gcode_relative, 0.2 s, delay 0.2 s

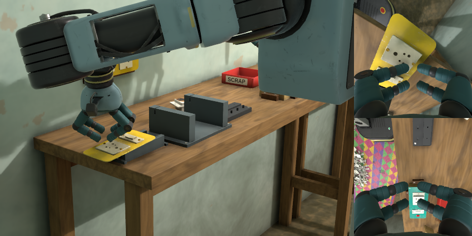R 394 -432 144, 0 0 -100, 100 0 0, 14, tips 19 -15 109, 19 15 109, -19 15 109, -19 -15 110. L 479 133 33, 6 -16 -98, 85 52 -3, 12, tips 19 14 110, 19 -14 109, -19 -14 109, -19 14 109. Base. Camera -313 898 434, 59 -75 -31, -79 -62 0

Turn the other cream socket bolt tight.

T1 G91 G1 X0.0 Y0.0 Z0.0 A0.0 B0.0 C0.0 S13.4
T2 G91 G1 X2.1 Y7.4 Z-0.4 A0.2 B1.7 C23.7 S12.2
